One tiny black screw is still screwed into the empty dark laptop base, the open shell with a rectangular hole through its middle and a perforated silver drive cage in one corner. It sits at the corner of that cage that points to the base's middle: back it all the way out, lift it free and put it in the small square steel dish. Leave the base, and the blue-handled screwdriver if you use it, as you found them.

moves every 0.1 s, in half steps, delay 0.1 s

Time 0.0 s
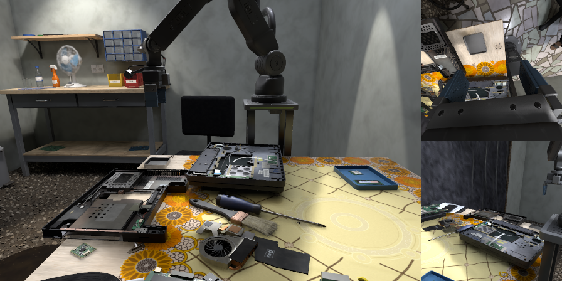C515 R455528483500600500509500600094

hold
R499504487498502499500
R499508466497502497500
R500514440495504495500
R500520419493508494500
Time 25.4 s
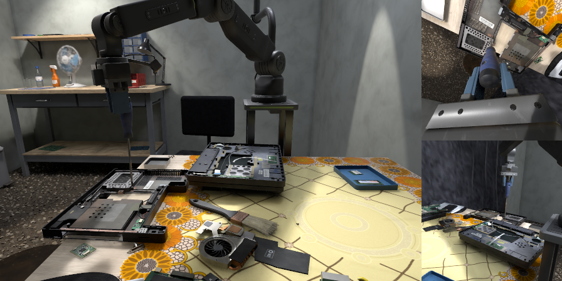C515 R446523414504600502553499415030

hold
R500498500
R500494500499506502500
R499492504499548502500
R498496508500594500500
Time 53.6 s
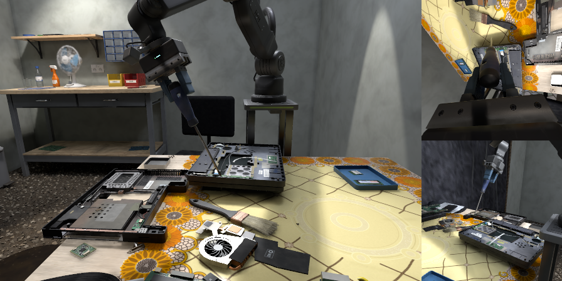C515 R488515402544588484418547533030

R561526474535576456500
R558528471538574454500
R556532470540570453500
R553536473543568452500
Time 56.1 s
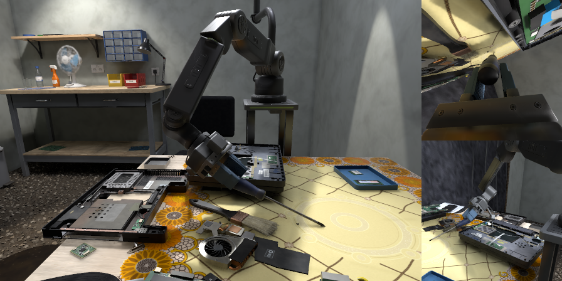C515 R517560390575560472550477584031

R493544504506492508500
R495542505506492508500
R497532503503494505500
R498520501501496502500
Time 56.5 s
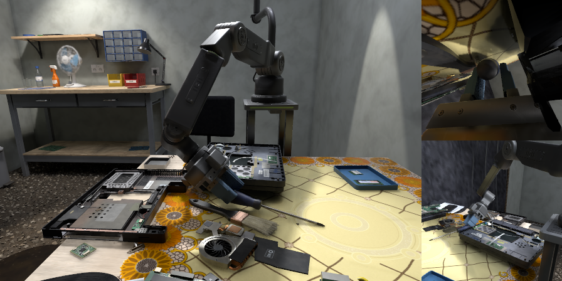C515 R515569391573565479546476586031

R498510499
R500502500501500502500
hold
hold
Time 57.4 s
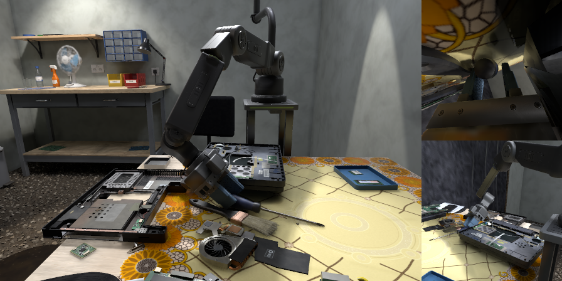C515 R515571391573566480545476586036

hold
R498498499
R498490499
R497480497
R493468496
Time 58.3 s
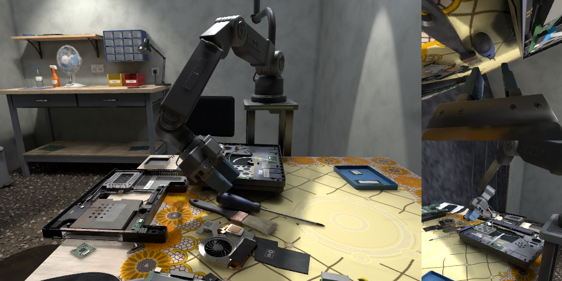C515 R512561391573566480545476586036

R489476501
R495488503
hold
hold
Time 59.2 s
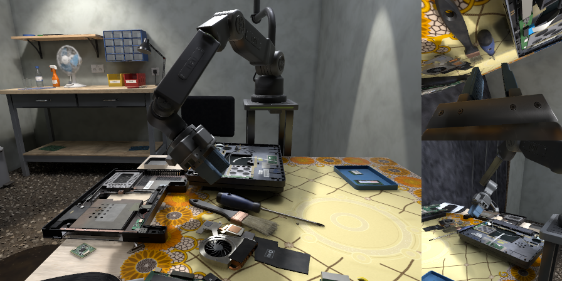C515 R505557393568572483543480588036

R427506532502480538500
R426506533502480538500
R424506535502480538500
R424506535501480540500
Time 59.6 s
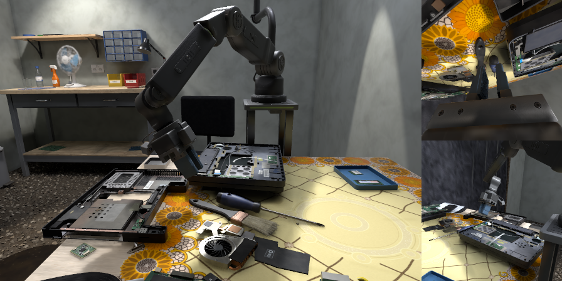C515 R490558400547588493534489594018

R424506535501480540500
R420508534502480538500
R413516536502480536500
R410522539501482534500
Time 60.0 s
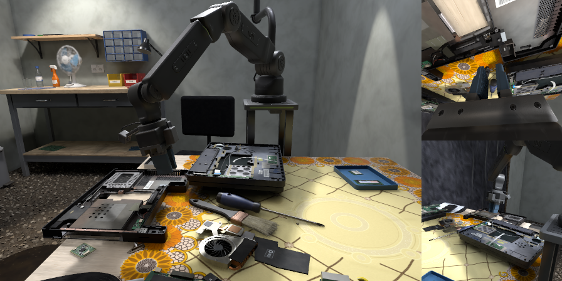C515 R472560407521598498521497598018

R417528537501486527500
R427530532500488521500
R448522521500492515500
R470514512500496508500
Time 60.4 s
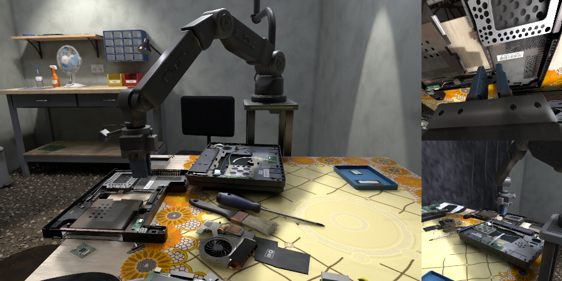C515 R455566414503600500511500599018

R486506506
R495502503501500502500
hold
hold
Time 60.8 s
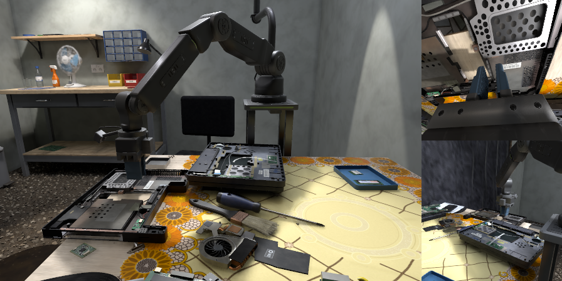C515 R452567416500600500510500600018

R502506499
R502512499
R502518499
R502522499
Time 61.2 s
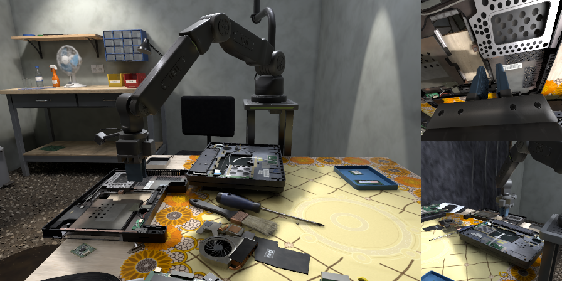C515 R452569415500600500510500600018

R502522501
R500520500
R500514500
R500508500
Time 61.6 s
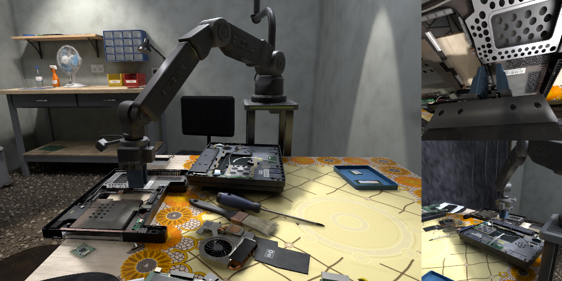C515 R453573415500600500510500600018

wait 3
R500500500500500500497
R500500500500500500496
hold
hold
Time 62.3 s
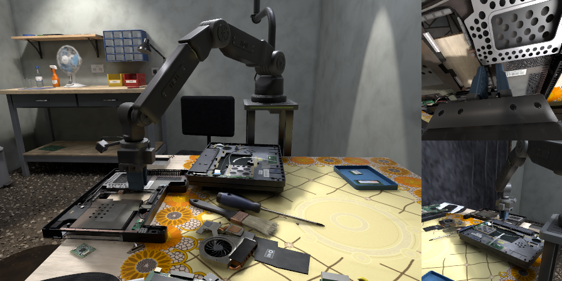C515 R453574415500600500510500600018

R500500500500500500497
hold
R500500500500500500497
hold
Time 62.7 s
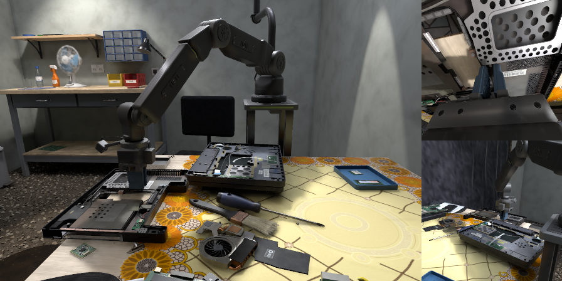C515 R453574415500600500510500600011

R500500500500500500497
hold
hold
hold
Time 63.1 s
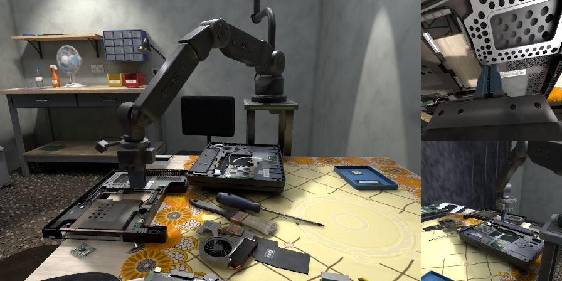C515 R453574415500600500510500600003

hold
R500500500500500500508
hold
hold
hold
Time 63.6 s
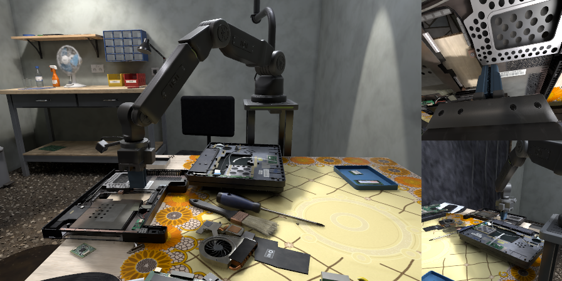C515 R453574415500600500510500600003

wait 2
R500500500500492500500
R499500502500484500500
R499498502500482500500
R499498502500482500500
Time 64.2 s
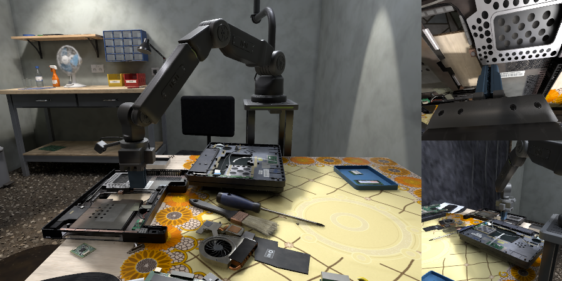C515 R453574416500600500502500600003

R501498502500486500500
R501496502500490500500
hold
hold
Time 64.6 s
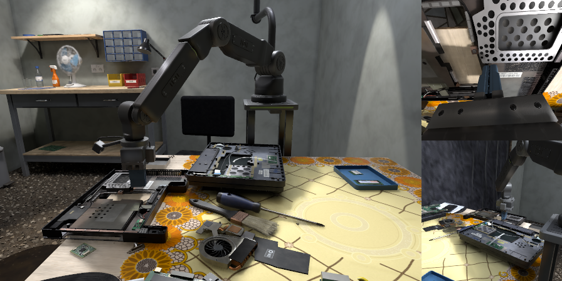C515 R453573416500600500493500600000

hold
R500500500500500500518
hold
hold
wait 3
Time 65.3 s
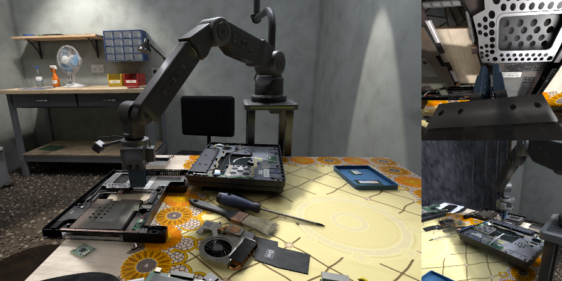C515 R453573416500600500493500600013

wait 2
R500500500500502500500
R501500498500506500500
R501498498500512500500
R501498498500520500500
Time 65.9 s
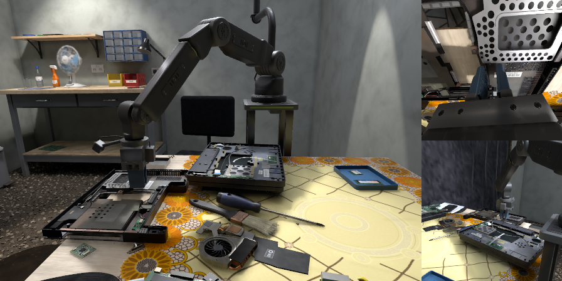C515 R453573416500600500495500600019

R501498498500520500500
R501500498500516500500
R501500498500510500500
hold
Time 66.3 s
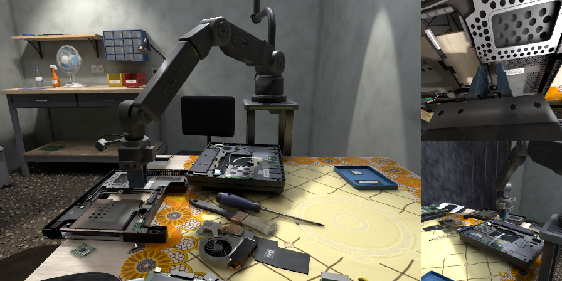C515 R453572415500600500507500600019

hold
R500502500
R500504500
R500506500
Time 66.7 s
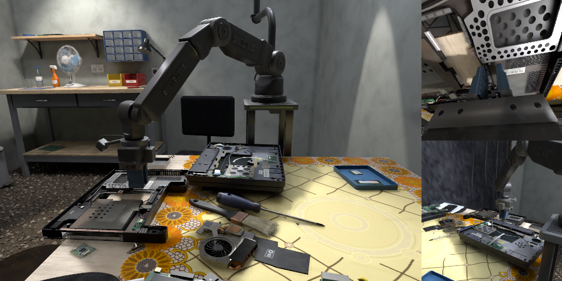C515 R453573415500600500510500600019

R498506499
R498506499
hold
hold
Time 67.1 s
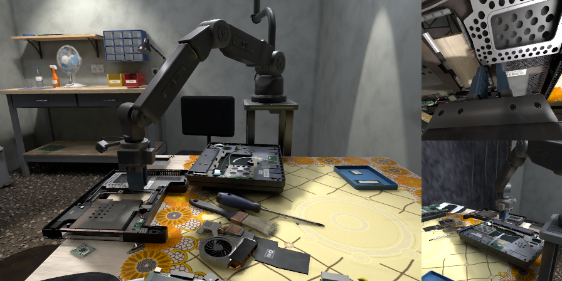C515 R453574415500600500510500600019

hold
R500500500500500500497
R500500500500500500496
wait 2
R500500500500500500497
hold
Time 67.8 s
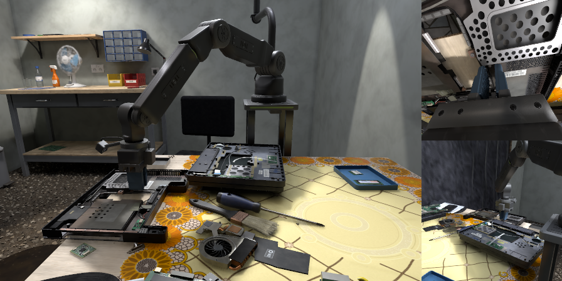C515 R453574415500600500510500600015

R500500500500500500497
hold
R500500500500500500497
hold
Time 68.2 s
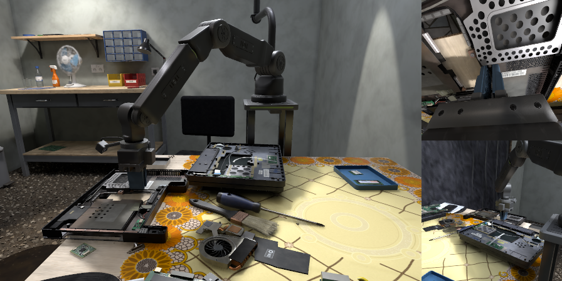C515 R453574415500600500510500600007

hold
hold
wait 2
R499500502500492500500
R501500502500484500500
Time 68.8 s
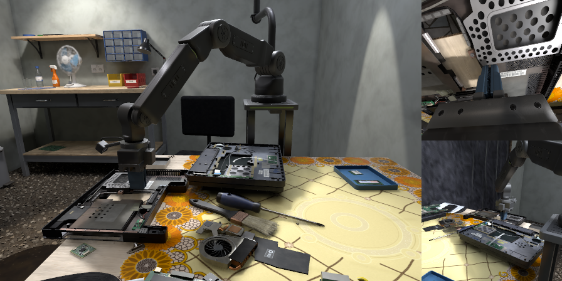C515 R453574415500600500510500600003

R501500502500482500500
R499498502500482500500
R499496502500486500500
R499494502500490500500
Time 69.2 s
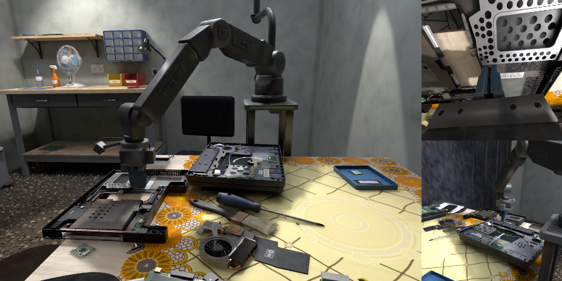C515 R453574416500600500497500600003

R499492502500494500500
R500490500
R500490500
R500492500
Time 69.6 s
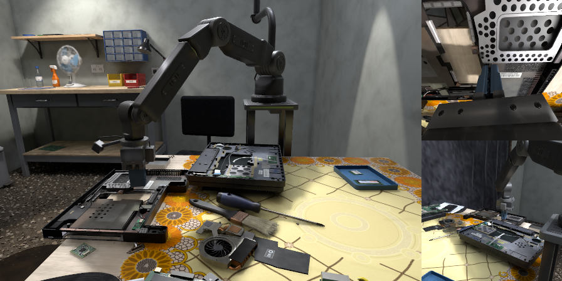C515 R453572416500600500492500600003

hold
hold
hold
R503490513
R503478532
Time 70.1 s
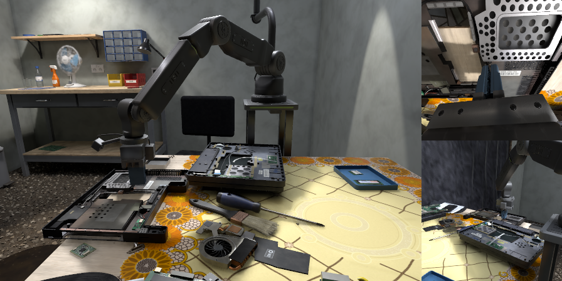C515 R453571416500600500492500600003

R503472555
R505476572
R507484581
R507494585
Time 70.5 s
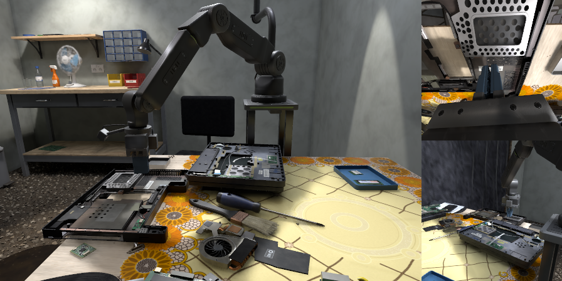C515 R453566427500600500493500600003

R507500587
R507502585
R507502585
R505502585
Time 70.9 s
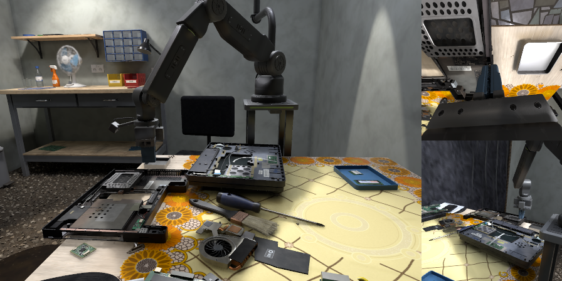C515 R455566445500600500492500600003

R506502576
R505502566
R504502547
R503500528
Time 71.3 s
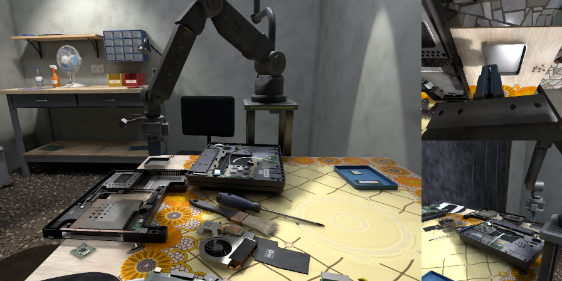C515 R455566462500600500493500600003

R501500513
hold
hold
hold
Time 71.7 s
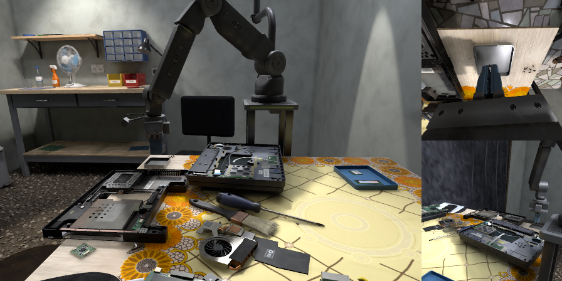C515 R456566466500600500493500600003

R502504501
R504510501
R505518504
R507522504
R507524504
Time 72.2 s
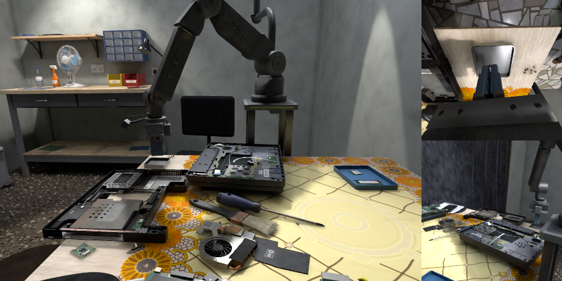C515 R456568466500600500492500600003

R505524504
R502522501
R500518500
R500514500
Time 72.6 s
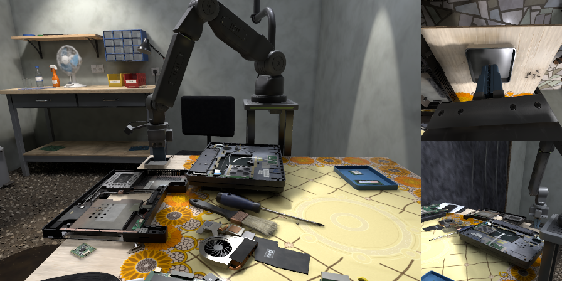C515 R457573467500600500493500600003

R500508500
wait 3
R500500500500500500512
hold
hold
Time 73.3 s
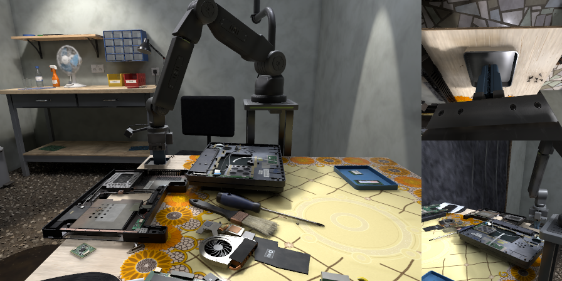C515 R457576467500600500492500600003

hold
hold
hold
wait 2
R500482500500500500540
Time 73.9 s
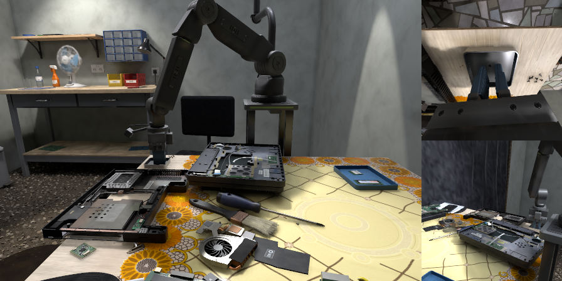C515 R457576467500600500492500600015

R500464500500500500540
R500448500500500500540
R500442500500500500540
R500444500500500500540
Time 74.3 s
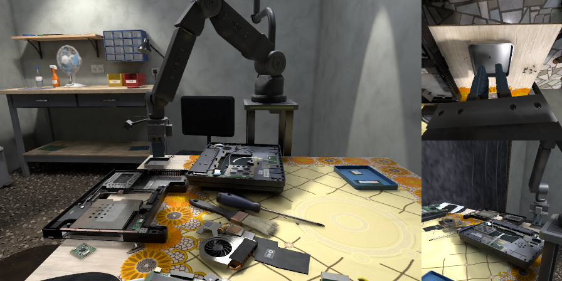C515 R457567467500600500492500600021

R500452500501500498540
R500464500501500498540
R500476500500500500540
R500490500500500500540
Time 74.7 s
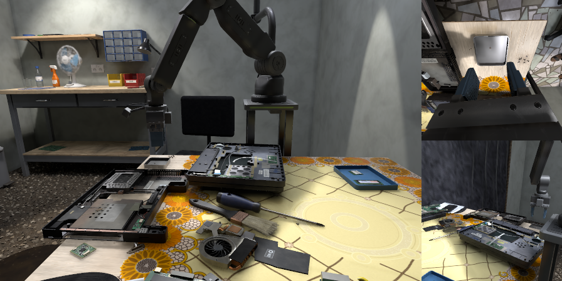C515 R457558467500600500492500600057

R500498500500500500533
R500500500
hold
hold
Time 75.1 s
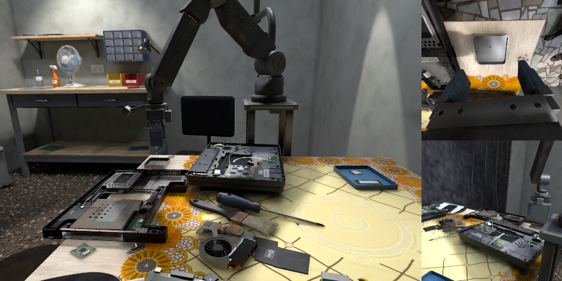C515 R457557467500600500492500600093

hold
hold
hold
hold
